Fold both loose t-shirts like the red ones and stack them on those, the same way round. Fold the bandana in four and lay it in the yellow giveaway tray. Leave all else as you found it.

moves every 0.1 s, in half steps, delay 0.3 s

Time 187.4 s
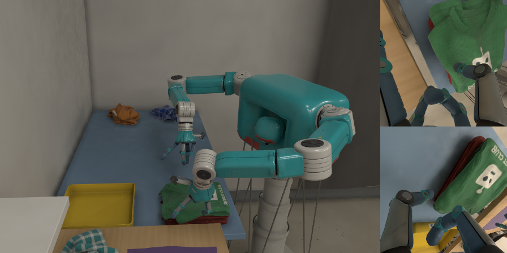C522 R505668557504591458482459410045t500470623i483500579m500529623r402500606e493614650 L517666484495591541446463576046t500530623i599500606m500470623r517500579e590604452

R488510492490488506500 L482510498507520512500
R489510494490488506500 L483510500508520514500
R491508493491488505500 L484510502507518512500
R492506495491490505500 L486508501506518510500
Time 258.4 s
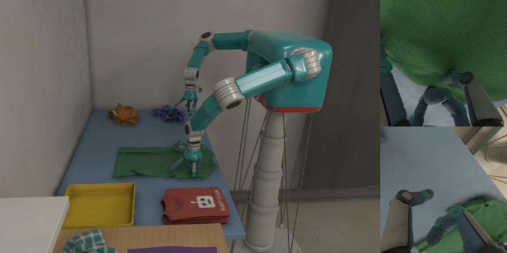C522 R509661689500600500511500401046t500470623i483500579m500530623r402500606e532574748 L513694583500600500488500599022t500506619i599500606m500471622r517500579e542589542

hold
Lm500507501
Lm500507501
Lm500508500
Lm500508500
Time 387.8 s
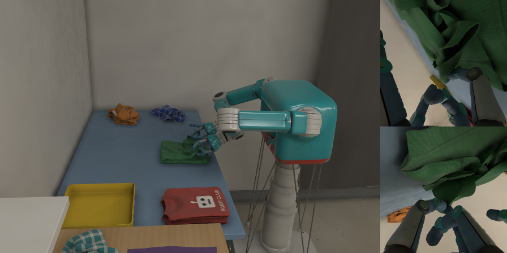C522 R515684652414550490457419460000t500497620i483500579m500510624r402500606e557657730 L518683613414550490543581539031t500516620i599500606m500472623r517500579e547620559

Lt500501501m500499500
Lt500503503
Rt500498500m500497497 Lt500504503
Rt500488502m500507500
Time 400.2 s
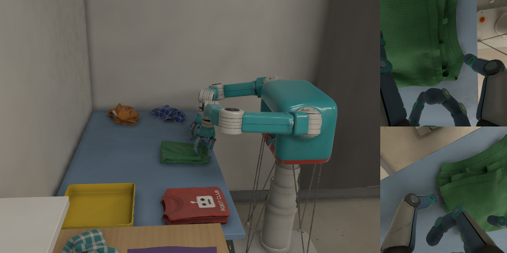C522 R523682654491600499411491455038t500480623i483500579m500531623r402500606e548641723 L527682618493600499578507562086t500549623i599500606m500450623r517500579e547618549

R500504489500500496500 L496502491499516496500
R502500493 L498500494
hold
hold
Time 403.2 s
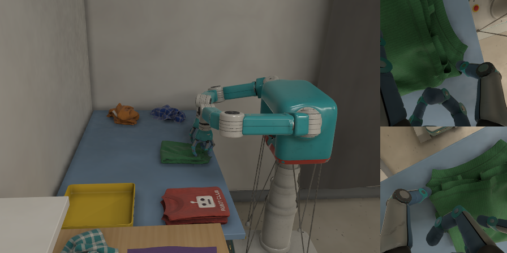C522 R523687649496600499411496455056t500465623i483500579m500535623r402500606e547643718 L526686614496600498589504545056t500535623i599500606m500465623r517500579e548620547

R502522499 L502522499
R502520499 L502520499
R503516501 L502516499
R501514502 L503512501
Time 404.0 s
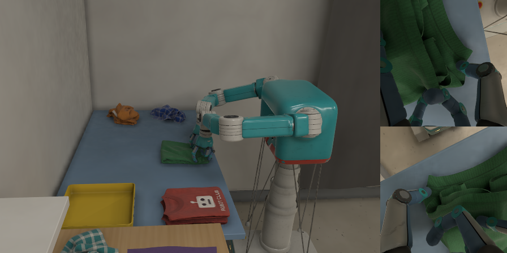C522 R523694649495600498411495454055t500465623i483500579m500534622r402500606e549647718 L526693614494600498589506545056t500535623i599500606m500465623r517500579e548624548

Lt500491500m500509500
Lt500491503m500507502
Lt500490503
Lt500488501m500507502
Lt500484498
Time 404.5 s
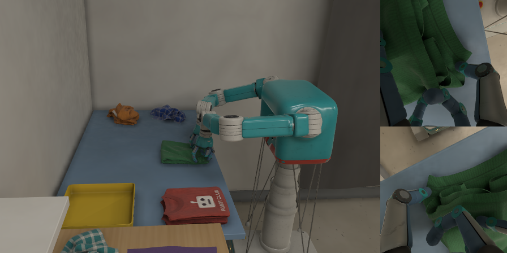C522 R523694649495600498411495455055t500465623i483500579m500534622r402500606e549648718 L526693614494600498589507545050t500530623i599500606m500467623r517500579e548624548

Lt500482495m500508501
Lt500483494m500509500
Lm500509500
Lm500510499
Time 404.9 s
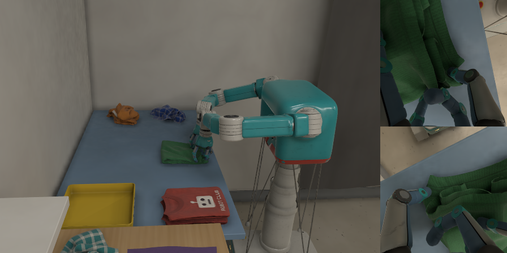C522 R523694649495600498411494455056t500465623i483500579m500534622r402500606e549648718 L526693614493600498589507545032t500515625i599500606m500469625r517500579e548624548

Lm500510499
Lm500510499
L506510498m500510499
Lt500497498m500510499
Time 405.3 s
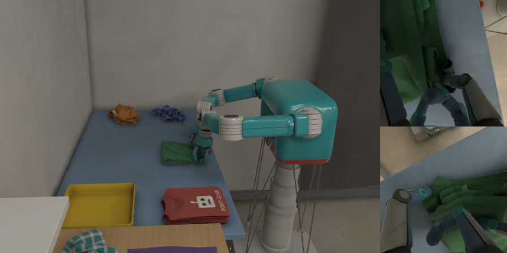C522 R523694649495600498411494455056t500465623i483500579m500534622r402500606e549648718 L526693614493600498589507545016t500502620i599500606m500473625r517500579e548624548

Lm500510498
Lt500497497m500511498
Rt500509500m500492501 Lm500511498
Rt500509503m500493502 Lt500497498m500511498
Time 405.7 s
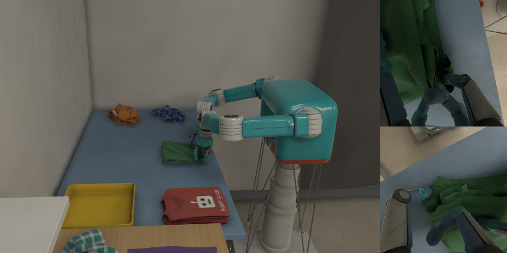C522 R523694649495600498411494455056t500465623i483500579m500534622r402500606e549648718 L526693614493600498589507545010t500502620i599500606m500479625r517500579e548624548

Rt500511503 Lm500511497
R503506501t500513501m500493502 Lm500511496
Rt500517497 Lm500512496
Rt500519494m500493501
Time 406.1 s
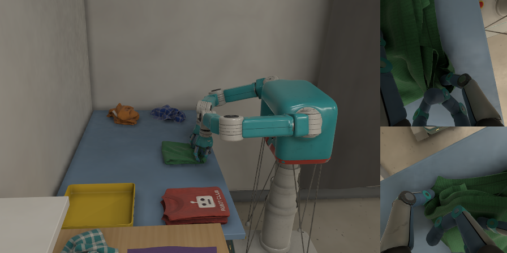C522 R523694649495600498411494455046t500473625i483500579m500532623r402500606e549648718 L526693614493600498589507545005t500502619i599500606m500483624r517500579e548624548

Rt500516494m500492500
R503510503502500495500m500491500
Rm500491500 Lm500512496
Rm500491500
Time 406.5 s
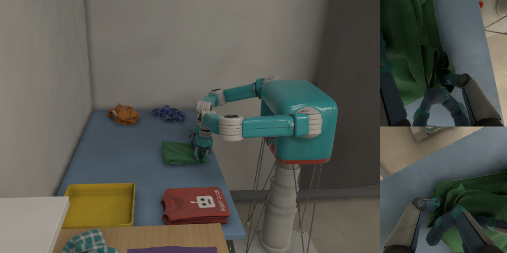C522 R523694649494600498411494455023t500493622i483500579m500529625r402500606e549647718 L526693614493600498589507545005t500502620i599500606m500484624r517500579e548624547

Rt500502498m500490499
Rt500503498m500490499 Lm500512495
Rt500503497m500490498
Rt500502498m500490498
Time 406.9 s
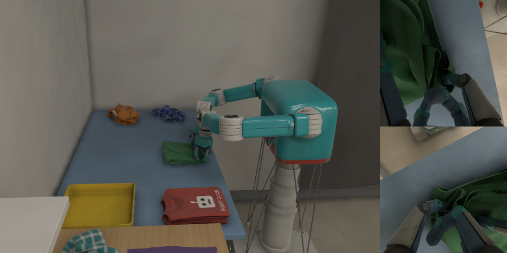C522 R523694648495600498411494455011t500499619i483500579m500524625r402500606e549647718 L526693614493600498589507545004t500503620i599500606m500485624r517500579e548624547

Rm500490498
Rm500490498
Rm500490498
Rm500490497
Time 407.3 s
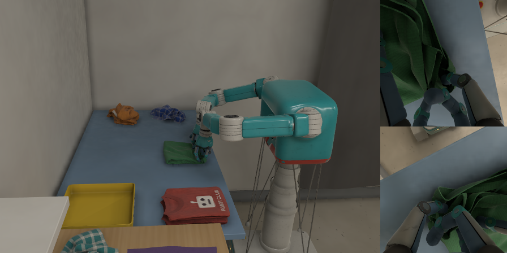C522 R523694648495600498411495455004t500500618i483500579m500518624r402500606e548647718 L526693614494600498589507545004t500503620i599500606m500485624r517500579e548624547

Rm500489497
Rt500502499
Rm500489496
Rm500488496
hold
hold
hold
Rm500488495
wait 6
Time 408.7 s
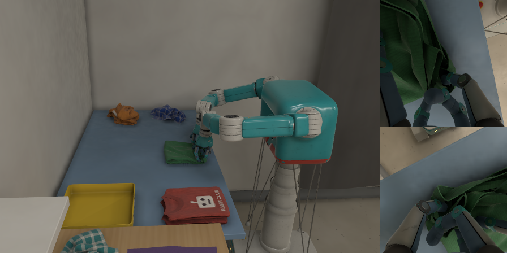C522 R523694648495600498411495455002t500499619i483500579m500515624r402500606e548647718 L526693614494600498589507545004t500503620i599500606m500485624r517500579e548624547

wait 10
R504508505 L504506500
R504504505 L504504500
R503502503 L504500500
R503500503 L504498499
Lm500512495
Rm500488495 L502500499500500500500
Lm500512495
Lm500513495
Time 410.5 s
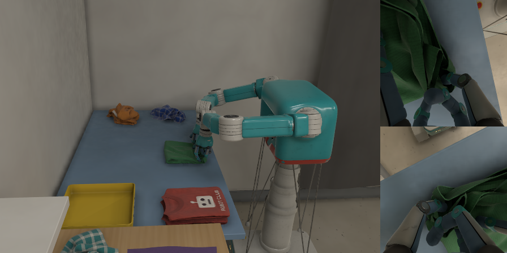C522 R523693649496600498411496454002t500499619i483500579m500514624r402500606e548647718 L526692614494600498589506545004t500503620i599500606m500486624r517500579e548623547

Rm500487495
Lm500513494
hold
Rm500487494
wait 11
Rm500489495
Rm500487494
R501502504 L503500501
hold
hold
hold
hold
hold
hold
hold
hold
hold
hold
R501494502 L500492500501500497500
R499484503501502497500 L500484500
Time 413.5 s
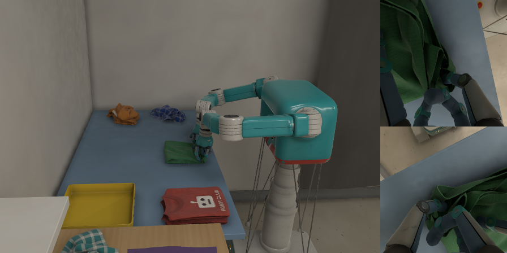C522 R523693649496600498411496454002t500498619i483500579m500514625r402500606e548647718 L526692614494600498589506545004t500503620i599500606m500486625r517500579e548623547

R496474501 L496474500500500496500
R494468500501500497500 L493466498500500496500
R493464498503500497500 L493464498502500495500
R495466498503500497500 L495466498502500495500
R496470500501500497500 L495472498
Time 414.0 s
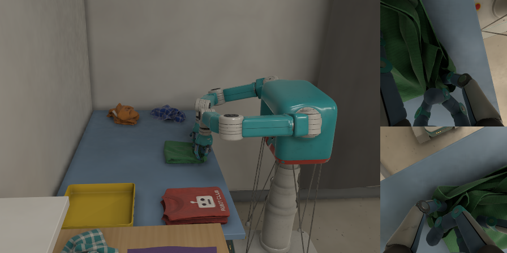C522 R522690649497600499411497455002t500498619i483500579m500513625r402500606e547645717 L525689614497600498589504545004t500503620i599500606m500487625r517500579e548621547

R498476501 L498476501501500497500
L498484501
R500494500
hold
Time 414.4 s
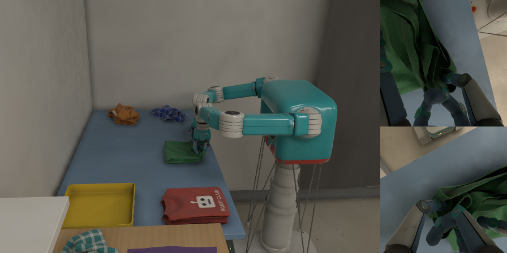C522 R521684649500600500411500455002t500498620i483500579m500513625r402500606e546641716 L524683614499600500589501545004t500503620i599500606m500487625r517500579e548619547

L503498501
R502496499
hold
L504498500
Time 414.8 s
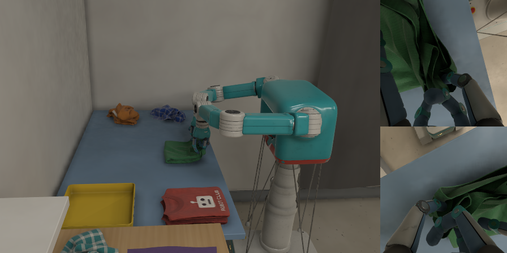C522 R521683649500600500411500455002t500498620i483500579m500513625r402500606e546641715 L524681614500600500589500545004t500503620i599500606m500487625r517500579e548619547

hold
hold
hold
hold
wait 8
